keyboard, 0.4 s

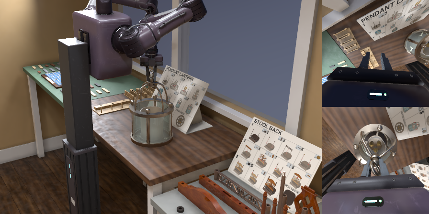R -48 656 1969, 0 100 0, 99 0 13, 23. L -51 624 2357, 0 100 0, 6 0 -100, 32. Base. Camera 990, 0 38 92, 100 0 0

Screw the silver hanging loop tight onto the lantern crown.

R> z33
